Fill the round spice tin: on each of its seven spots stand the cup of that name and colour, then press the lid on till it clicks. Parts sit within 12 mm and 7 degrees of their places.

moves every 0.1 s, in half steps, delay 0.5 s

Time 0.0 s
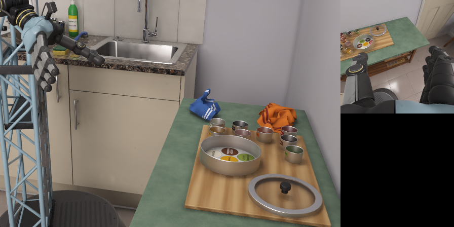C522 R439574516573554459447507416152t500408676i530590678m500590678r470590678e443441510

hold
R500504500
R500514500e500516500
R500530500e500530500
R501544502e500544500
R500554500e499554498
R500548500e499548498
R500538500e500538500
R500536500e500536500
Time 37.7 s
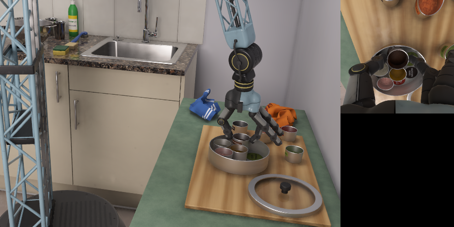C522 R567641564509599512595496468053t500462676i530624657m500539680r470624657e512467566

hold
hold
hold
R500500500t500496500m500509501
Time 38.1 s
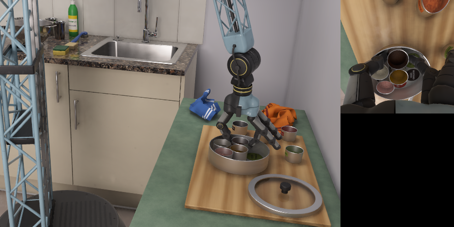C522 R566643564509599512595495468053t500462676i530624657m500539680r470624657e513470566

Rt500495500
Rt500493500m500509501
Rt500498500m500506499
Rt500501500
hold
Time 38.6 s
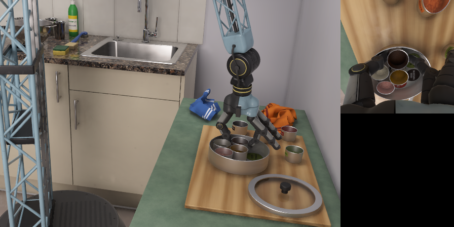C522 R566644564509599512595495468053t500462676i530624657m500539680r470624657e513470566

Rm500501499
Rm500500499
Rm500500499
hold
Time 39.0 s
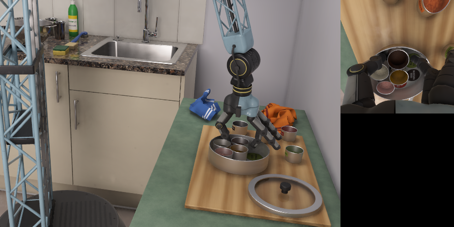C522 R566644564509599512595495468067t500458676i530624657m500548681r470624657e513470566

hold
R500486500
R500472500500502500500
R504456502502510499500
R506450505504520499500
R522452513506528498500
R537464522508534497500
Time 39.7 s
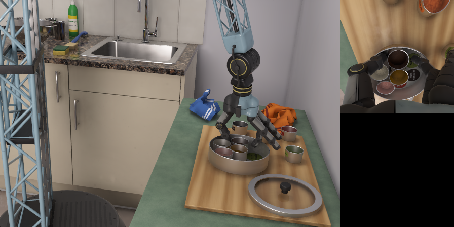C522 R566644564509599512595495468068t500459676i530624657m500550679r470624657e513470566

R547480530509536496500
R551492532509538496500
R551498532508538494500
R552500533507538492500
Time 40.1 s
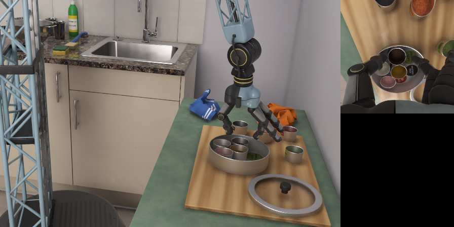C522 R567635565511599513591495459068t500459676i530624657m500550679r470624657e512463566

R554500535507538492500
R554500535506538491500
R552500533504538492500
R554500535504536492500
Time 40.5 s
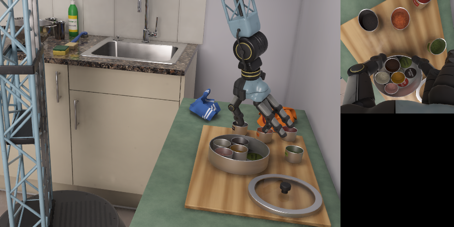C522 R577631571517597515577496437068t500459676i530624657m500550679r470624657e513461569

R554500535503536490500
R554500535503538490500
R552500533503538490500
R554500535502538489500
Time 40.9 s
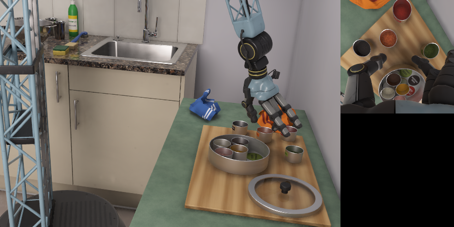C522 R587631577525596514560496420068t500459676i530624657m500550679r470624657e516463573

R552506536502536489500
R551510534500536490500
R550520533500538490500
R547526532499536488500
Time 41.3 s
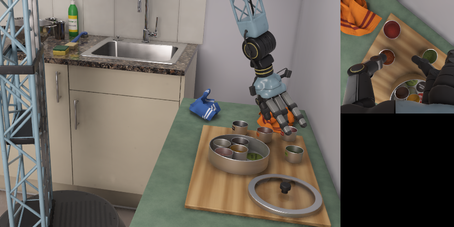C522 R600631585534594508532496405068t500459676i530624657m500550679r470624657e520465582

R535530526498530491500
R525524516497524492500
R512514509498514497500
R504504502
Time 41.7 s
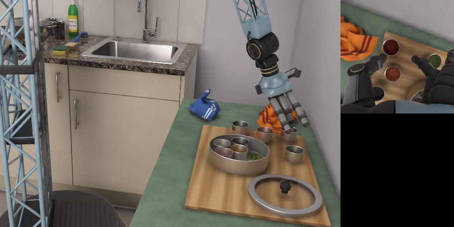C522 R611632591542591499506496400068t500459676i530624657m500550679r470624657e524468593

hold
hold
R498518501t500493500m500496500
R498534504t500492500
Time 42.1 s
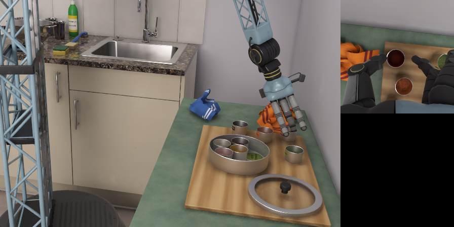C522 R617638596545589490485496401068t500459676i530624657m500550679r470624657e528476607

R497538502
R500526500
R497516500
hold
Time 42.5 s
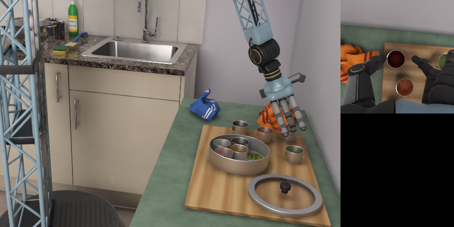C522 R618638596545588489485495401068t500459676i530624657m500550679r470624657e529477610

hold
hold
Rt500510500m500493500
hold
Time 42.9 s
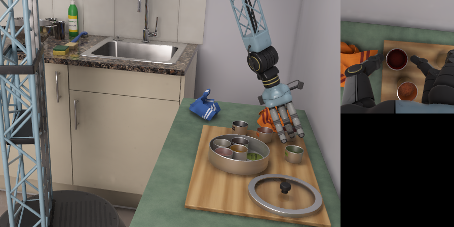C522 R617644596545589489485495401071t500452676i530624657m500547679r470624657e529483609

Rm500493500
Rm500493500
Rm500494500
Rt500502499m500493500
Rt500503498
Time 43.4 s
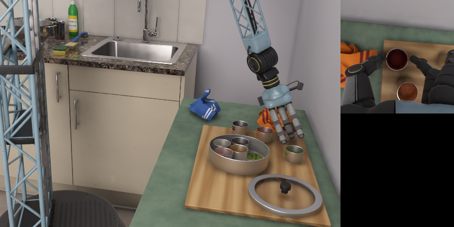C522 R617645596545588489485495401065t500455676i530624657m500544679r470624657e529484609

Rt500504498
Rt500506498
Rt500507498
Rt500507499
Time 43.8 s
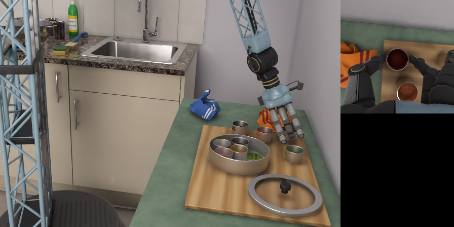C522 R617645596545588489485495401055t500460676i530624657m500539679r470624657e529484609

hold
R500496500
R498474497499506498500
R495448494499514498500
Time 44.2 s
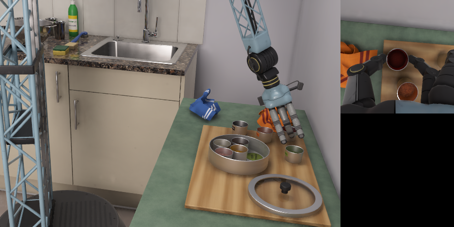C522 R617645596545588489485495401054t500461675i530624657m500538679r470624657e529484609

R485428484500526500500
R474426472500536500500
R462436456500540500500
R453452443500540500500
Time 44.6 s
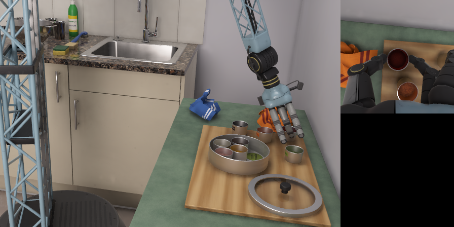C522 R617645596545588489485495401053t500462675i530624657m500539680r470624657e529483609

R444470435498542501500
R443482437500540503500
R450490447498534501500
R460494453498528501500e502506549
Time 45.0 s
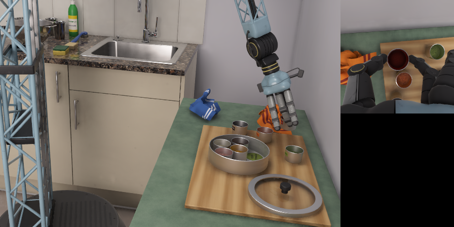C522 R614631592543588480465496406053t500462675i530624657m500539680r470624657e529471616

R461498454498526501500e501504522
R456500451498530501500e499494478
R445502444498536501500e495484434
R442500433500538500500e494484422
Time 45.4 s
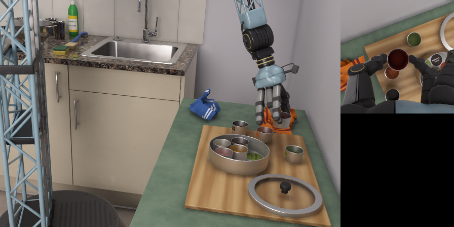C522 R603625580536588470441496419053t500462675i530624657m500539680r470624657e529463625

R440500430500540500500e493488423
R441500434500540500500e492492429
R442500433500540500500e491496434
R443500430500540500500e490498433
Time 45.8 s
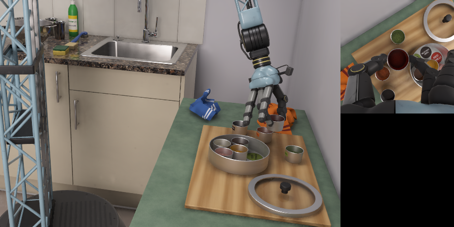C522 R596625571530588464428496431053t500462675i530624657m500539680r470624657e529463628

R443502430501540502500e489502431
R445506433501540502500e487506432
R447514435500540500500e488516434
R453522443498536501500e490524443
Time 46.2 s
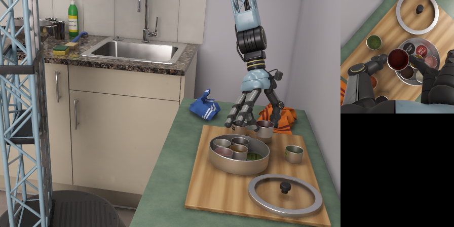C522 R584625558519588457412496453053t500462675i530624657m500539680r470624657e527460614

R462528456498530501500
R478522477500518500500
R490508490500508500500
R499500498
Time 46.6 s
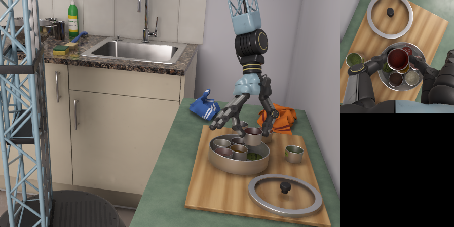C522 R571626542504588454401496484053t500462675i530624657m500539680r470624657e525460601

hold
hold
R502514499
R503536500500502500500
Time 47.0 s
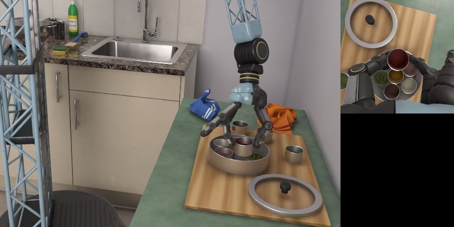C522 R564631534495588453400496502053t500462675i530624657m500539680r470624657e523465591

R503552500
R504554499
R500544500
R498532501
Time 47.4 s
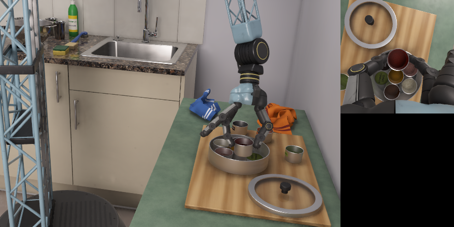C522 R564631533495588453400496502053t500462675i530624657m500539680r470624657e523466591

R496516501
R488508501
R488502501
R493502500
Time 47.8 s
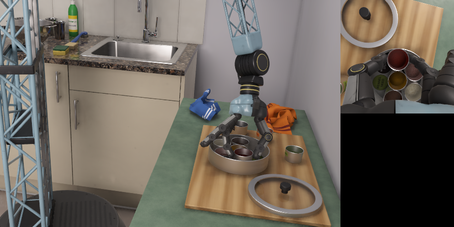C522 R564641533494588453400495504053t500462675i530624657m500539680r470624657e524475589

hold
hold
hold
Rt500490500m500503500
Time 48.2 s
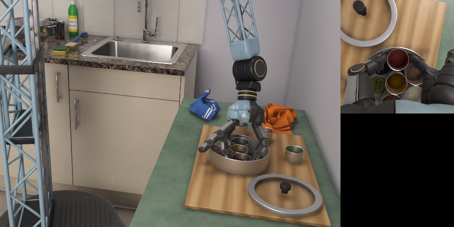C522 R563644533494588453400495503053t500462675i530624657m500539680r470624657e524479590

Rt500488500m500505500
Rt500487501m500506500
Rt500493500m500502500
Rt500499500m500499499
hold
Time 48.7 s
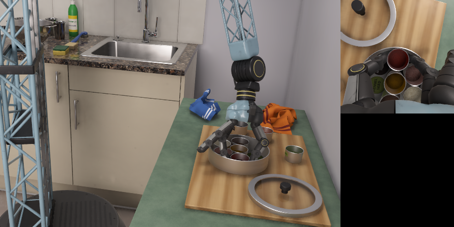C522 R563645533494588453400495503053t500463675i530624657m500539680r470624657e524479590

Rt500502500
Rt500501500
hold
hold
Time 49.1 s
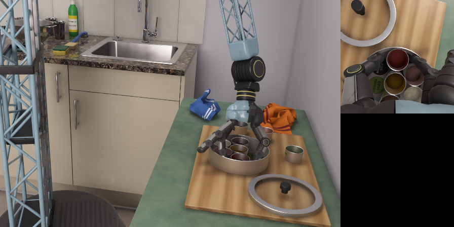C522 R562645533494588453400495503070t500451676i530624657m500544680r470624657e524479590

R500486503
R500468507500498500500t500499500
R505448526500490500500e506446535
R506440551500482500500
R513450580500474500500
R514470602498472501500
R515488614498472501500
R517496617498472501500
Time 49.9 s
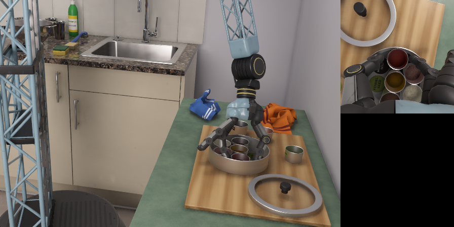C522 R563642534495588453400496503067t500452675i530624657m500542679r470624657e524476591

R516498615500470500500e505498631
R518500614500470500500e499504638
R518500614500472500500
R518500614498472501500e489502603
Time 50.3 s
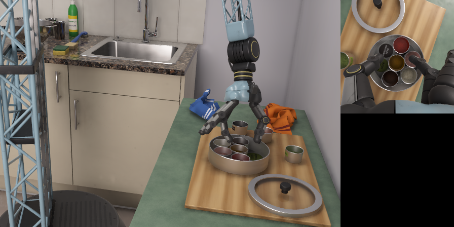C522 R565632549503588453401496486067t500451675i530624657m500542679r470624657e527465608

R517508612498472501500e487498577
R515518606500472500500e492500543
R513530588500476500500e498514521
R512532563502482499500e502520509
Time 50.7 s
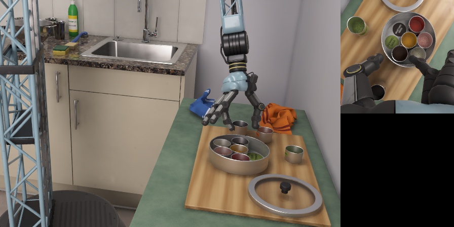C522 R569632572513588455406496466067t500451675i530624657m500542679r470624657e529464635

R507524532502490499500e501514502
Re500502497
hold
hold
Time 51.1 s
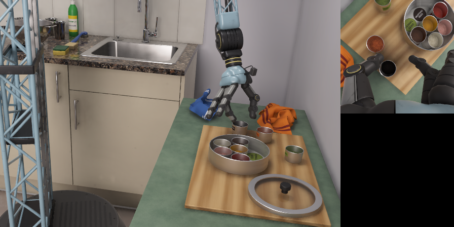C522 R572633596521588457415495448067t500451675i530624657m500542679r470624657e526465653

R497518500501500502500t500501500m500504499
R496534501t500500501
R496540501
R500530500m500502500
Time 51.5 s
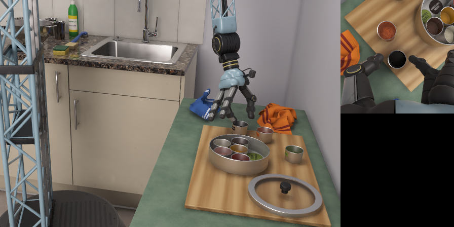C522 R574638605525588460420496441067t500451675i530624657m500542679r470624657e527468655

R500516500
R500506500
hold
hold
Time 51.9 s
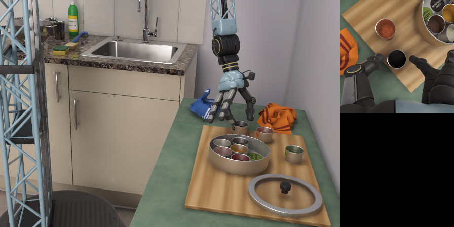C522 R573640604524588460420495441069t500451675i530624657m500544678r470624657e527471654

Rt500510500m500494501
hold
Rm500494500
Rm500493500
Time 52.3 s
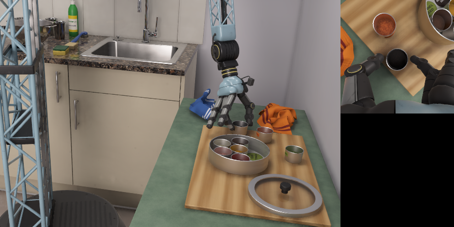C522 R573645605524588460420495441071t500451676i530624657m500546678r470624657e528474653

Rm500493500
Rm500494500
Rt500502499m500493499
Rt500504498
Rt500505498
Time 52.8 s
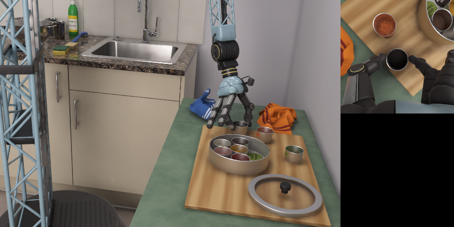C522 R573645604524588460420495441058t500459676i530624657m500541679r470624657e528474653

Rt500507498
Rt500507498
Rt500508499
R500496500500498500500
R499474496
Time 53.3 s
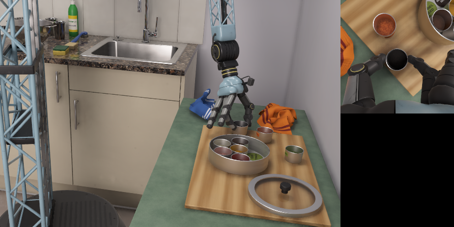C522 R573645604524588460420495441053t500460676i530624657m500536679r470624657e528474653

R500448490500496500500
R501428472500492500500
R501422452500488500500
R502434426500486500500
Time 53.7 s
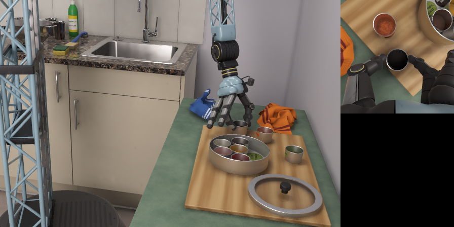C522 R573645604525588460420495441052t500461675i530624657m500537679r470624657e528474653

R503452410500486500500
R503472400500486500500
R503486398501486502500
R504496395501486502500
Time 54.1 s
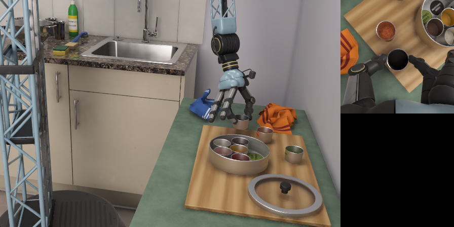C522 R573636602526588461422495438052t500463675i530624657m500538679r470624657e527465649

R504498395500486500500
R504500395502486499500
R504502395502486499500
R505508396502486499500
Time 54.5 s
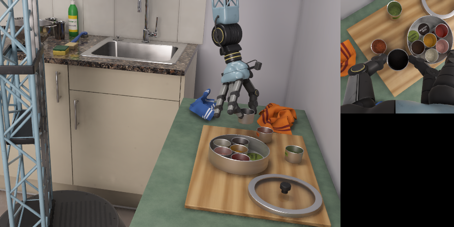C522 R574626588530588463428495431052t500463675i530624657m500538679r470624657e527454627

R505518404502486499500
R503526423500488500500
R501526444499492498500
R501516474
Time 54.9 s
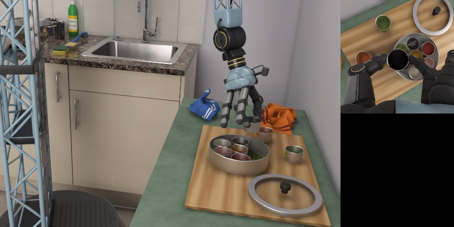C522 R575625567532588466435495424052t500463675i530624657m500538679r470624657e524453603

R498504491502498499500
R500498500
R499500498500500500500
R501504502
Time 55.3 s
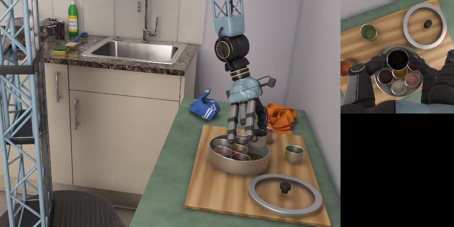C522 R576628544536588470444495417052t500463675i530624657m500539679r470624657e518458582

R500522503500498500500
R500542503500496500500
R498554501
R503550500
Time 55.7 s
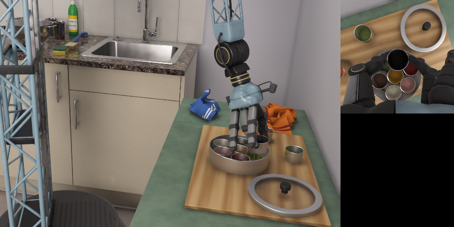C522 R576630541537588471445496416052t500463675i530624657m500539679r470624657e517460576

R500538503
R498524501
R495512496
R493506490
